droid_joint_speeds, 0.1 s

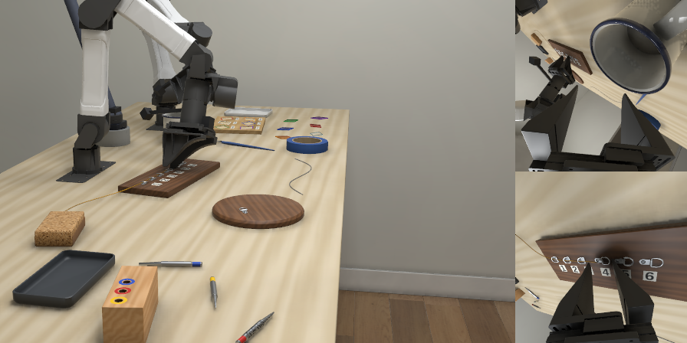R joints 11 4 124 59 110 22, 264 -304 34, -4 -36 -93, 15 92 -36, 36. L joints 48 -29 144 13 76 30, 215 37 109, 33 -73 -60, 52 67 -52, 75. Camera 753 -1812 432, -18 95 -26, 98 19 1

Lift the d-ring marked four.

[-0.08, 0.00, 0.01, 0.01, 0.03, -0.06, 0.52, 0.00, 0.00, 0.00, 0.00, 0.00, 0.00, 0.00]
